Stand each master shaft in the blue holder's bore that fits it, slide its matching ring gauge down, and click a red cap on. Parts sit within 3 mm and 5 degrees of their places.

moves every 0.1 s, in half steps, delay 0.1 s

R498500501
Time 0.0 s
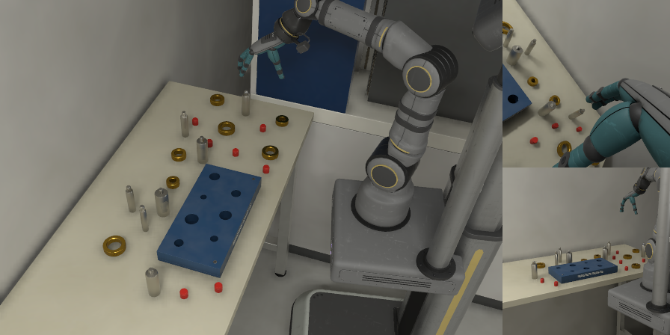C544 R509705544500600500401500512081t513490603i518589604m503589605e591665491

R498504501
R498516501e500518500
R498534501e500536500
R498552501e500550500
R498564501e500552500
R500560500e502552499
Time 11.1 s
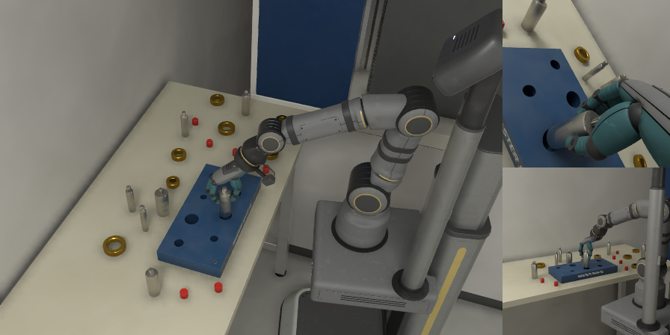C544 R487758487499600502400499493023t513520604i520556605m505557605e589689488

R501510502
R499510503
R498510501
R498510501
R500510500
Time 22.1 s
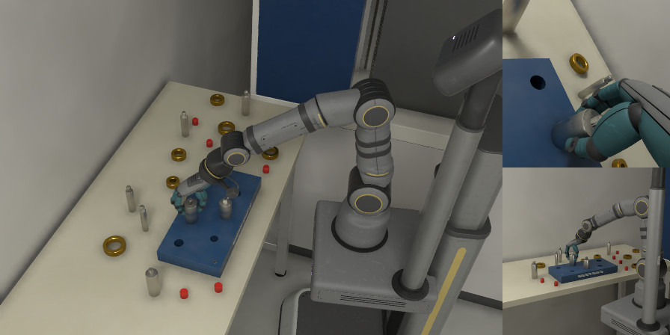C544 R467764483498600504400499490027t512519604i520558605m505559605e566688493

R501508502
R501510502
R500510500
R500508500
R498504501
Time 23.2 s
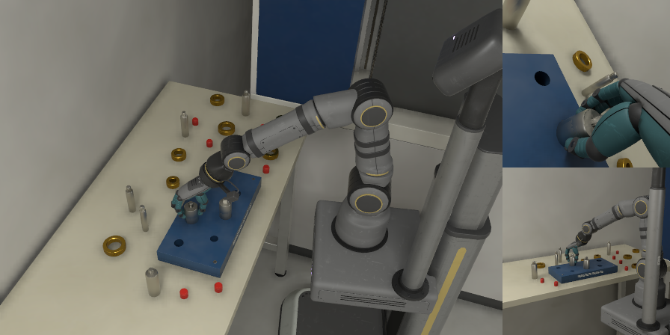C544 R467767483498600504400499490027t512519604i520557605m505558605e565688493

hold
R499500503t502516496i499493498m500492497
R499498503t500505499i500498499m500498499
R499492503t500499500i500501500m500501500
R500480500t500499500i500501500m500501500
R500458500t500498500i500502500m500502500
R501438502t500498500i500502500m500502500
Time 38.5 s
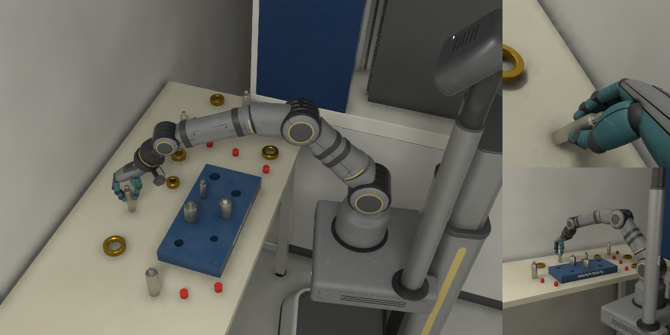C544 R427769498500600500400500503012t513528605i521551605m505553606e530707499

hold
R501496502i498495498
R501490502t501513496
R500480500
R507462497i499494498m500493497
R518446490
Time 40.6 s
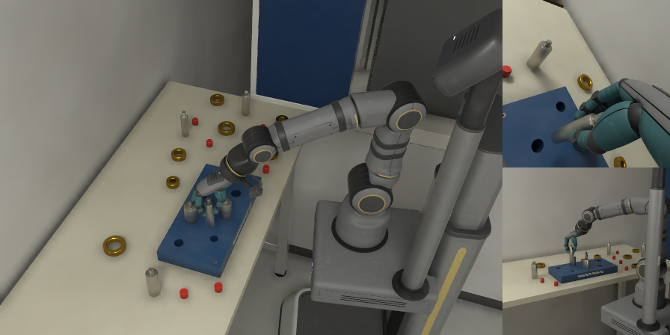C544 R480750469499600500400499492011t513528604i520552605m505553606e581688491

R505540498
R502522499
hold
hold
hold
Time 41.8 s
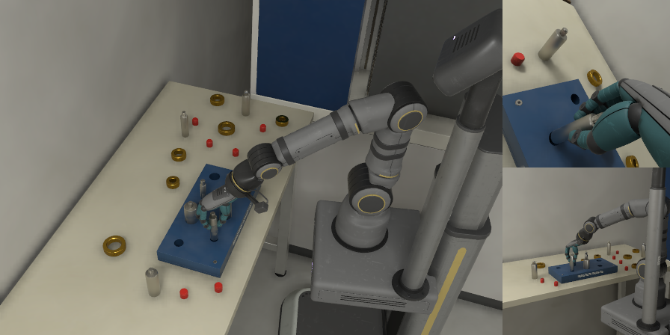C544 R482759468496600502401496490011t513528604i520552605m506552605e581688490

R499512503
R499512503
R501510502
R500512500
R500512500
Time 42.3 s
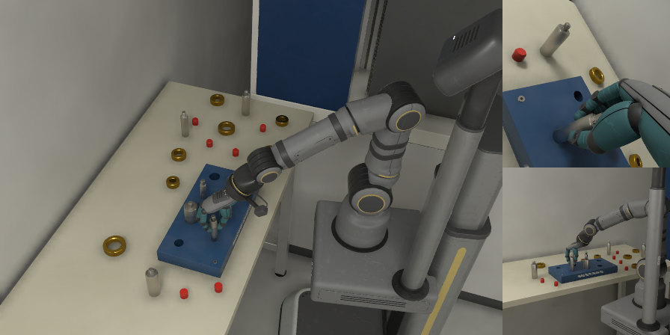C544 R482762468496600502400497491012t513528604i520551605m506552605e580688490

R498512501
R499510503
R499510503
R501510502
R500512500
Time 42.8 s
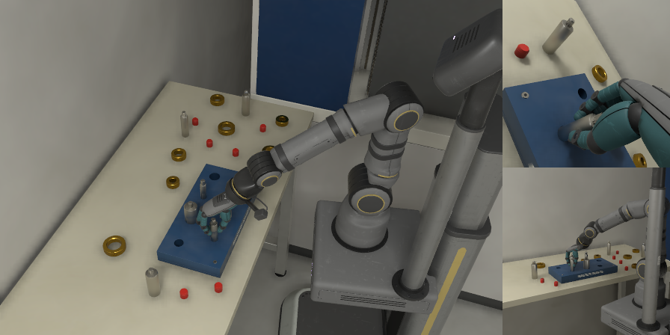C544 R482765468496600502400497491012t513528605i520551605m506552605e579688490

R500512500
R498512501
hold
hold
hold
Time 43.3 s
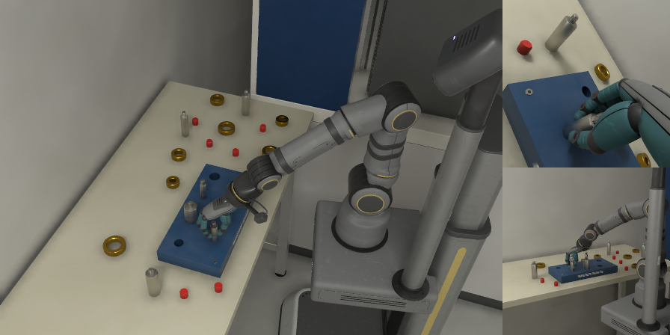C544 R482767468496600502400496491011t513528605i520551605m506552605e578687490

Rt500507498i500497499m500496498
R499500503t500501500i500500501m500499500
R501494502t500499500i500501500m500501500
R501484502t500498500i500502500m500502500
R501460502t500498500i500502500m500502500
R499438503t500498500i500503500m500503500
R498422501t500492500i500509500m500508500
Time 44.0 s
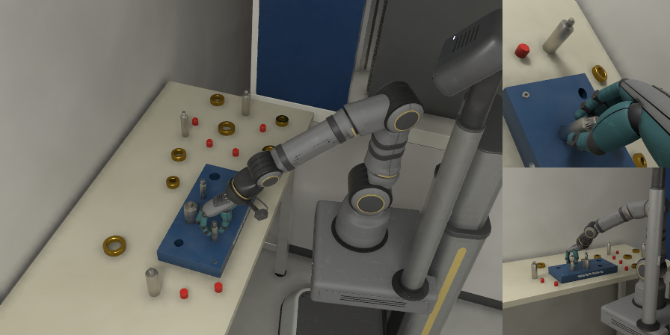C544 R482763468496600502400497491017t513525605i520554605m506555605e580688490

R498422501t500488500i500512500m500511500
R498444501498500496500i500509500
R496472500495500493500
R481492486495500493500
R464498468i500501500
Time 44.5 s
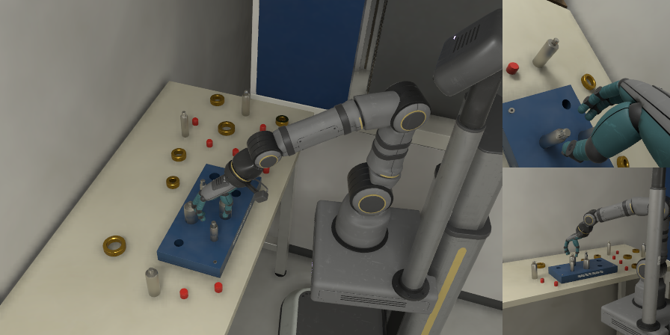C544 R482751468498600501400498491039t512513605i520565605m506566606e583688490

R440500443499498498500
R422498427500494500500
R410498415500492500500
R408498409498492501500
R411502412498494501500
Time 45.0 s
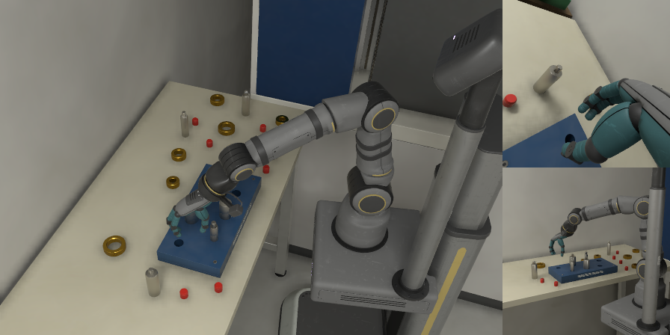C544 R467750454500600501401500488041t512513605i520566605m506566606e566688490

R416504419499494503500
R428508431499494503500
R440510443
R459514461
R474516474500498500500
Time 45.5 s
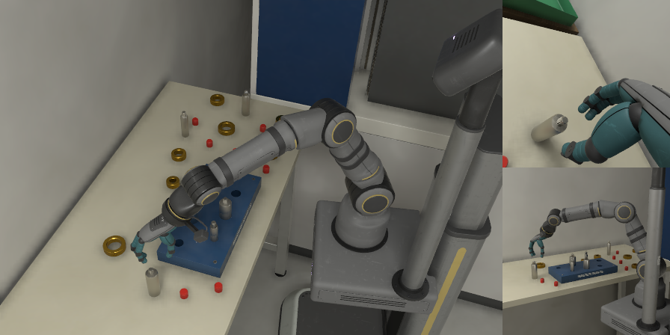C544 R451752437500600500401500484041t512513605i520566605m506566606e544696486

R488512488
hold
hold
hold
R499516503499500503500
R499534503
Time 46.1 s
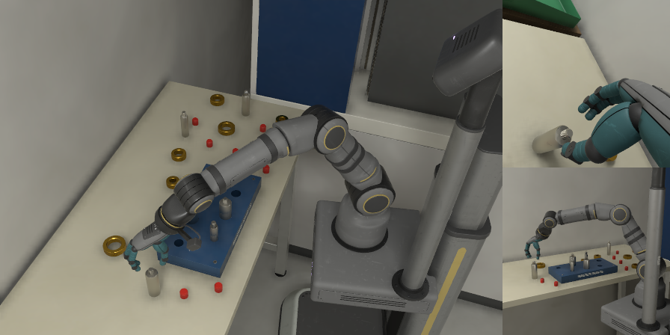C544 R449754435500600500401500483041t512513605i520566605m506566606e540699484

R499556503
R499566503
R499564503
R501550502
R501528502
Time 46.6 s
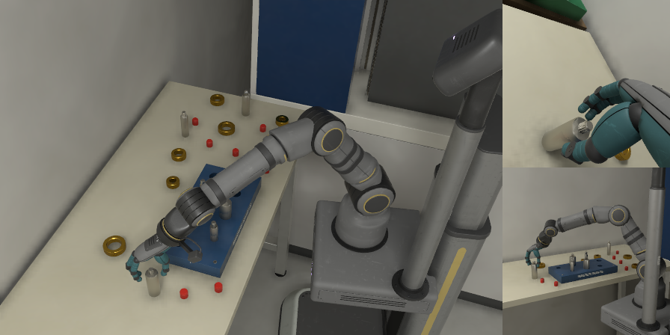C544 R449765435499600500401499483041t512513605i520566605m506566606e539700483

R501512502
hold
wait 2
Rt500504500i500497500m500497500
Rt500506500i500495500m500494500
hold
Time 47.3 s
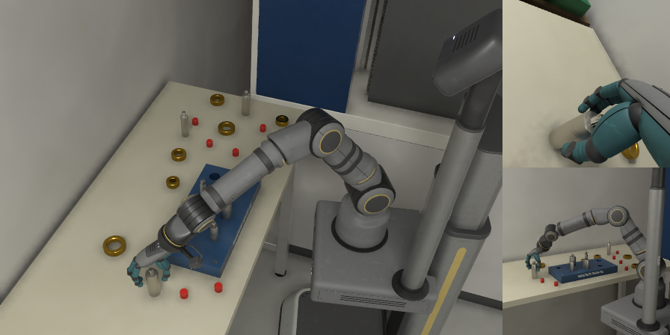C544 R449769435499600500401499483040t512513605i520565605m506566606e538700483

Rt500506500i500495500m500494500
Rt500505500i500495500m500494500
Rt500505500i500495500m500494500
Rt500501500i500495500m500494500
Ri500495500m500499499
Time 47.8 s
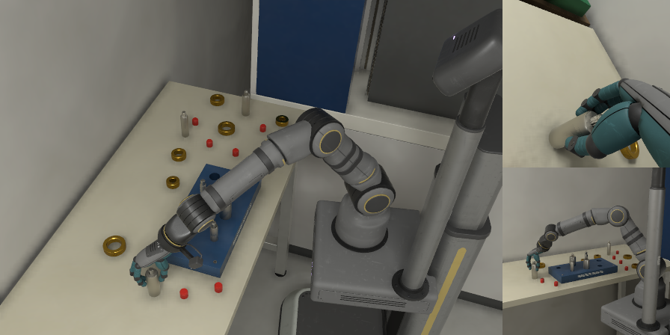C544 R449769435499600500401499483025t513520605i520557605m506557606e538700483

Ri500495500
Rt500506499i499499500m500497499
Rt501513497i499497499m499493498
Rt501517496i499494498m499491498
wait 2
R499490503m500492497
R499480503
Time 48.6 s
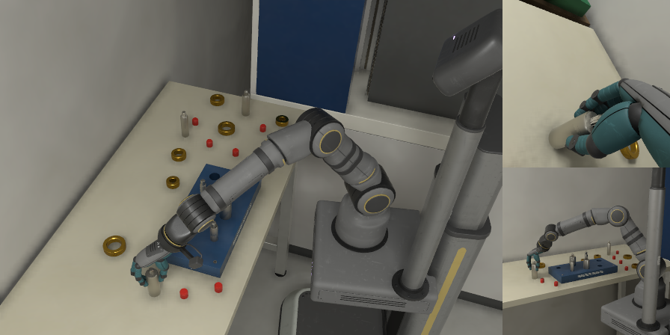C544 R449769435499600500401499483021t512521605i521554605m505555606e538700483

R501462506
R504442514t501517495i498493497m500491496
R513422534500504500500t502519494i498492497m500490496
R519412557499508498500t502520494i498491497m499489496
R529414581499510498500
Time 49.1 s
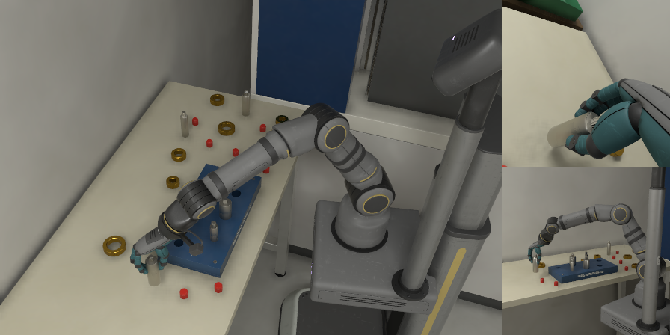C544 R450758438499600500401499485021t513521605i520554605m506555606e541698484

R534426597500512500500
R538440608500512500500
R541450613500514500500
R541458618502514499500
R541464619502514499500
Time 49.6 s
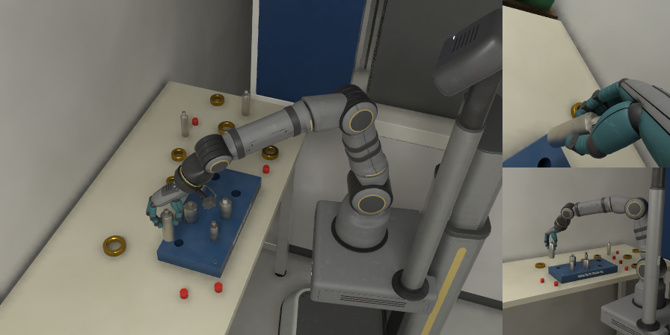C544 R457744460499600499400499493020t513522605i520554605m505555606e556691491

R540470620501512497500
R542474621499512498500
R542478621499512498500
R542482621500514500500
R542490621500514500500t500520494
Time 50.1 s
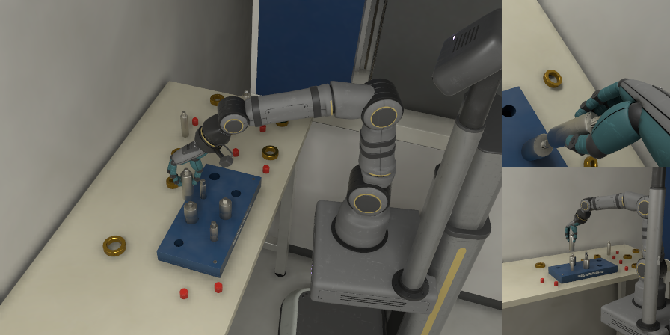C544 R467739486500600500400500503020t513521605i520554605m505555606e570688492

R542500621502514499500
R541514619502512499500
R539528614502512499500
R533546599500512500500
R527560582500512500500
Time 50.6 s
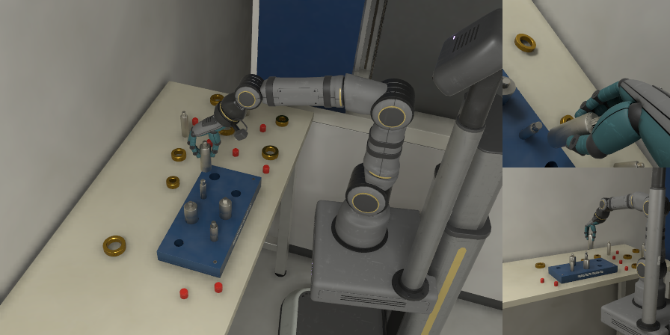C544 R475742512499600500401499513020t512522605i520554605m505555606e577687492

R520566555499510498500
R513564534501508497500
R505552517
R501538508
R499520503
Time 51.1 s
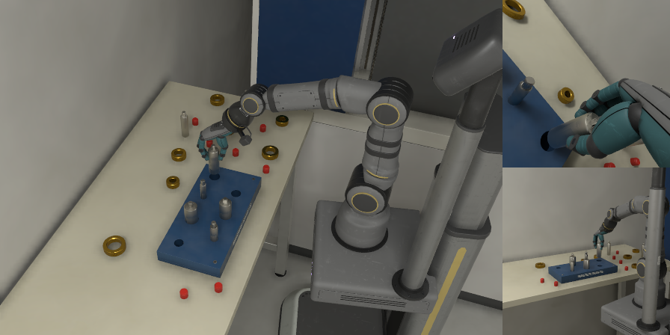C544 R479755521500600500402500519020t512522605i520554605m504555606e576687493

hold
hold
hold
hold
R501500497504500500500
R500502496511500500500
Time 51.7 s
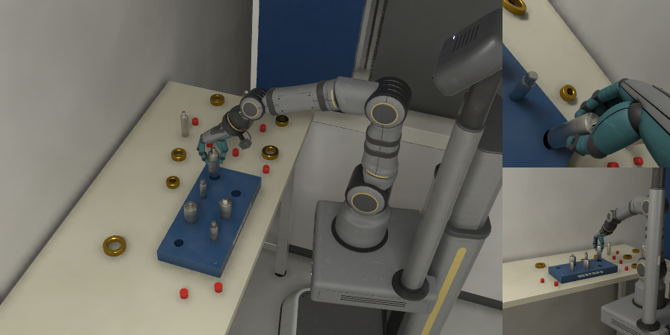C544 R479757522500600500402500519020t512522605i520554605m504555606e575687494

R500504496
R499508498
R500510500503500501500
R500512500
R500510500
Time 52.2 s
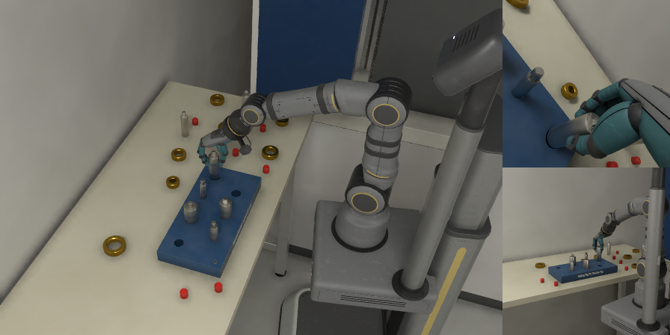C544 R479759521500600505402499519020t512522605i520554605m504555606e575687493

R500510500
R500512500
R498512501
R498512501
R498510501
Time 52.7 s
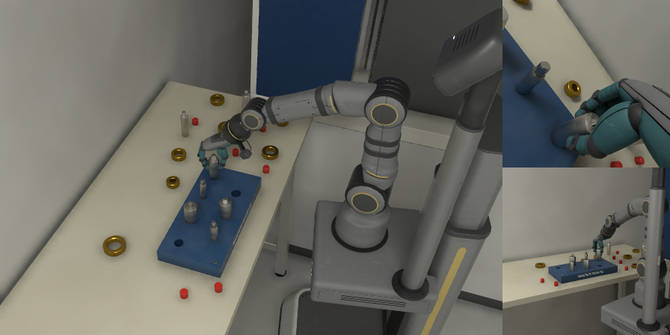C544 R479762521500600506402499519020t512522605i520554605m504555606e575687493

R500510500
R500510500
R500512500
R500512500
R498512501
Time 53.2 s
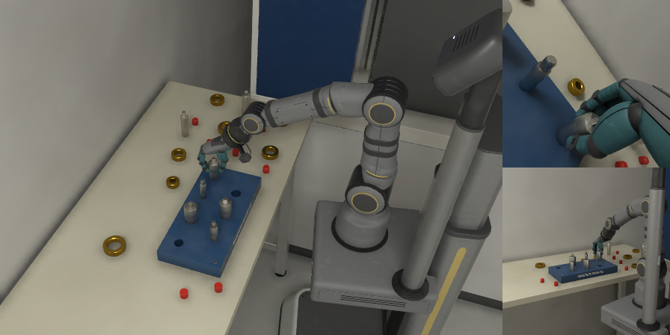C544 R479765521500600506402499519020t512522605i520554605m504555606e573687494

R498510501
hold
hold
R498498501
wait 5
Rt501514496i499494498m500492497
R498498501t500504499i500498499m500498499
R501492502t500499500i500501500m500501500
R501482502t500499500i500502500m500502500
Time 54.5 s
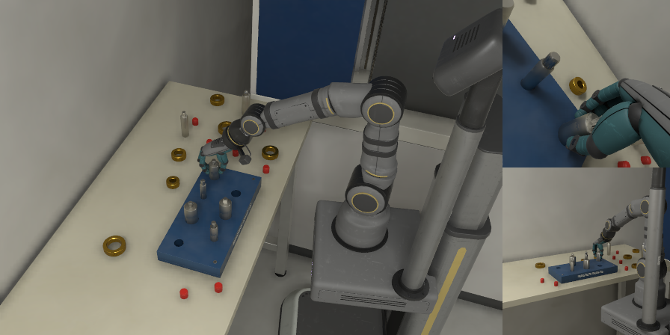C544 R479766521500600506402499519021t511521605i520554605m504555606e573687494

R501460502t500499500i500502500m500502500
R500438500t500498500i500502500m500502500
R500424500t501495499i500506500m500506499
R498424501498500501500t501494499i500508500m500508499
R499448503494500501500m501506499
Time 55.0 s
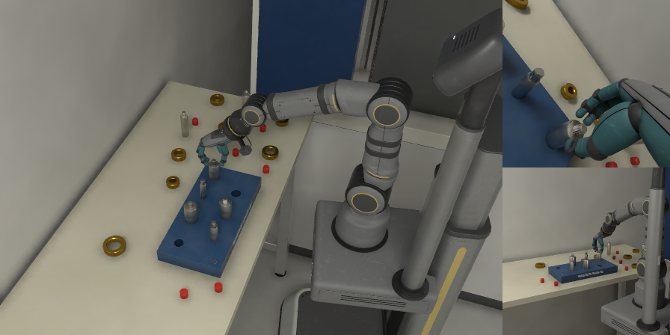C544 R479757521500600506402499519028t511518605i520558605m504559606e576687493

R498474505489500500500t501498500
R491492524489500500500
R479498546
R464500577497504499500
R454500599500506500500
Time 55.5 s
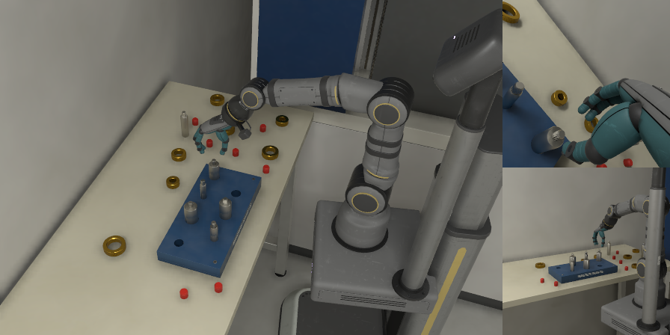C544 R478750524499600500402499519039t513513604i520564605m505565605e575687494

R449500612500510500500
R447498617501510502500
R445500620500510500500
R445500620501510502500
R447504613501510502500
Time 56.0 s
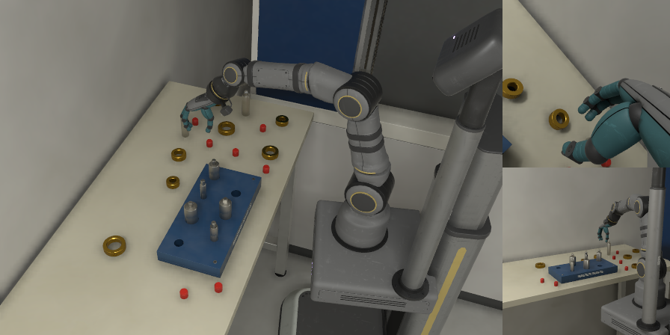C544 R467750547500600499403500525039t513513604i520564605m505565605e558691503

R452504604501508502500
R460508589501508502500
R467512574
R477514552503504501500
R485516535
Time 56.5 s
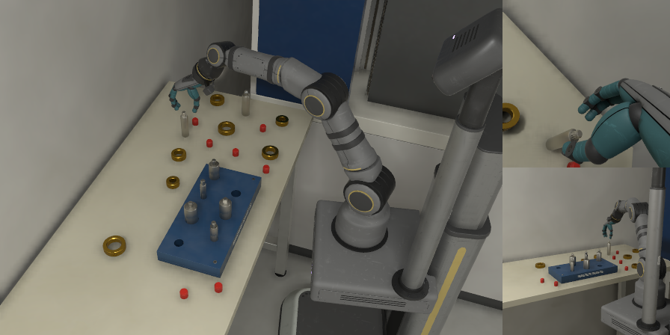C544 R457751569500600499405500530039t513513604i520564605m505565605e543700515

R492510517
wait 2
R500500500
hold
R500502500t500503500i500498500m500498500
R500516500t500505500i500499500
